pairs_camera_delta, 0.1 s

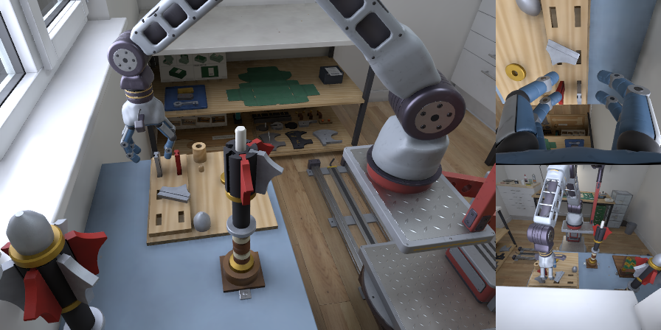R -239 -34 887, 0 78 63, -98 11 -13, 57, tips 18 -37 147, 18 37 147, -18 37 146, -18 -37 146. Base. Camera 686, 1 -78 -63

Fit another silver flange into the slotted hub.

position x=+0 y=+0 z=+0 grip=+3 thumb thumb_x=+0 thumb_y=-1 thumb_z=+0 index index_x=+0 index_y=+2 index_z=+0 middle middle_x=+0 middle_y=+2 middle_z=+0 ring ring_x=+0 ring_y=-2 ring_z=+0 | base forward=+0 left=+0 turn_left=+0.0
